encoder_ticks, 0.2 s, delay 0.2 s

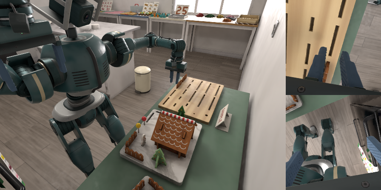R joints 157 55 -106 112 -39 112 -118, 270 -239 393, 0 0 -100, 0 -100 0, 110. L joints 124 100 -117 126 90 -98 -55, 298 416 105, 0 -2 -100, -99 -14 0, 24. Torso joints 364. Base. Camera 700 -355 573, -54 64 -55, 77 64 -1
3838,2679,837,3326,1603,3321,702,110,3459,3188,711,3482,3068,937,1423,24,364,0,0,2048

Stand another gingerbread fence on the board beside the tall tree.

3837,2680,837,3327,1603,3321,702,110,3466,3278,727,3349,3000,905,1204,24,365,0,0,2048
